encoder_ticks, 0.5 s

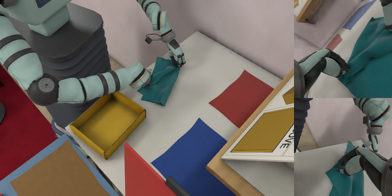R joints 55 27 -73 78 103 -53 -35, 422 25 13, -1 3 -100, -10 99 3, 6, tips 13 31 104, 17 50 105, 4 51 105. L joints 20 37 -35 102 33 -60 48, 488 185 21, 14 -4 -99, -95 28 -14, 0, tips 13 -36 102, 17 -48 103, 4 -48 103. Torso joints 313. Base. Camera 739 -505 780, -29 50 -81, 87 49 -1
2679,2359,1223,2939,3220,1450,1647,6,13,31,104,17,50,105,4,51,105,2270,2465,1646,3205,2418,1361,2598,0,13,-36,102,17,-48,103,4,-48,103,313,0,0,2048

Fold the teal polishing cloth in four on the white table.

2679,2359,1223,2939,3220,1450,1646,0,16,60,90,16,31,97,4,42,101,2270,2465,1646,3205,2419,1361,2598,0,16,-59,90,17,-30,96,4,-40,101,313,0,0,2048
